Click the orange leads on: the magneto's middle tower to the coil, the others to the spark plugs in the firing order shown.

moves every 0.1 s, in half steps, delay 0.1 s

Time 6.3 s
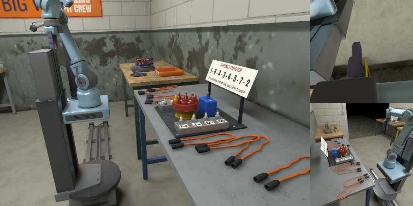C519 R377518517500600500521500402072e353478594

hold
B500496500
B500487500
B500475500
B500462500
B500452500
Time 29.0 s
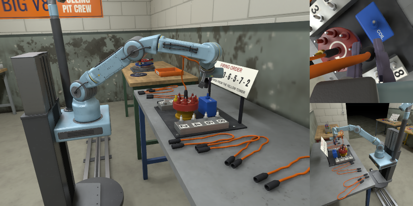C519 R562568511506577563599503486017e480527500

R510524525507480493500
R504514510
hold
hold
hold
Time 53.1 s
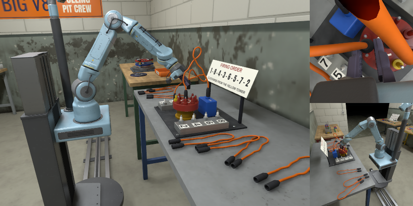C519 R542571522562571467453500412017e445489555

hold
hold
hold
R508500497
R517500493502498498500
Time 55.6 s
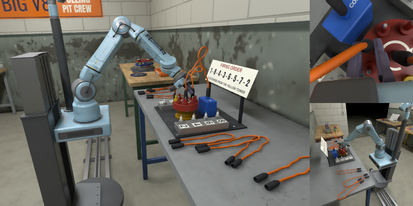C519 R547582519563570467453501412017e454496559

hold
hold
hold
R500500500500500500500
hold
hold
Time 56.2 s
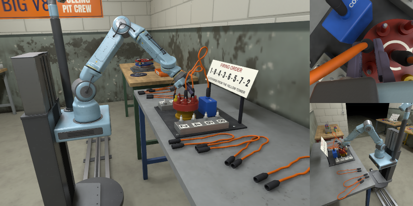C519 R547582519563570467453501412017e454496559

hold
R500500500500500500500
hold
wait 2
R500500500500500500510
R500498500500498502507
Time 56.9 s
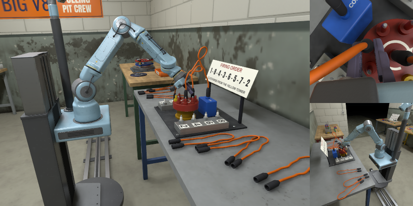C519 R547582520563570467453501412022e454496560

hold
R502498500500498502500
hold
R502500502
R501498506
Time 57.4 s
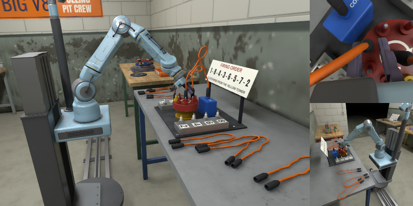C519 R548582520563571467454500411024e454495558

R490486510501498504500
R474472513501496508500
R447464513503494516500
R427468511502492524500
R408480498503490530500
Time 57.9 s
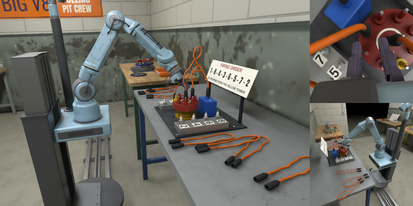C519 R535574523554579472458496409024e443486549

R400496487504486538500
R400504483505486540500
R406506484504488536500
R421504487505490530500
R441504490504492524500
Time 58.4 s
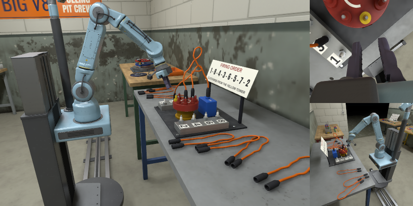C519 R512574519532593479470489405024e429479535

R469504495502494514500
R489502498
hold
hold
hold
B500494500
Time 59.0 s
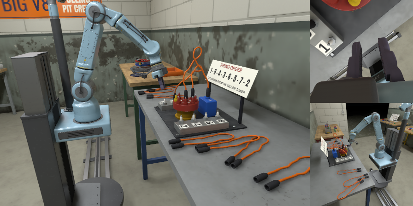C519 R508574518527594481473488404024e428479534

B500483500
B500469500
B500457500
B500449500
B500444500
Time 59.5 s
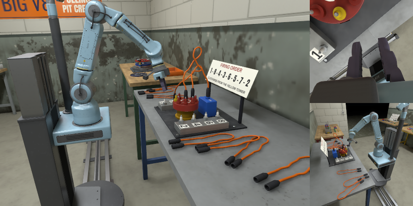C519 R512574500527594481473488404024e431479517

B500441500
B500441499
B500445499
B500452500
B500462500
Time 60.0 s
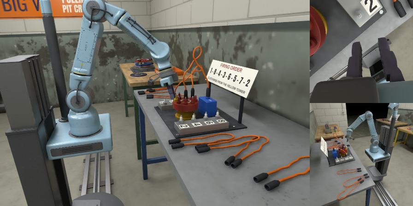C519 R518575472527595481473488404024e438479486

B500473500
B500486500
hold
hold
hold
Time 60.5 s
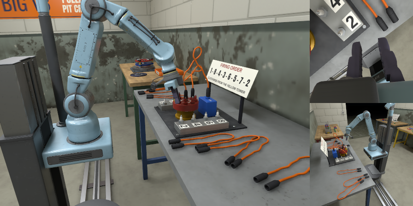C519 R520574463527595481473488404024e440479479

hold
hold
R501510494502496512500
R502520486502492524500
R504530479504488536500
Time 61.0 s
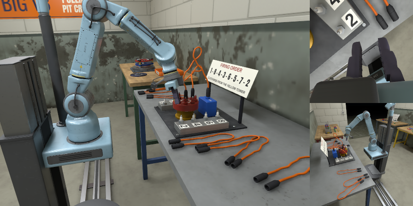C519 R520577461519597482477487404024e444480478

R503534473505484544503
R505536471506484546500
R504532475506484548500
R502528477506484548500
R500526478504484548500
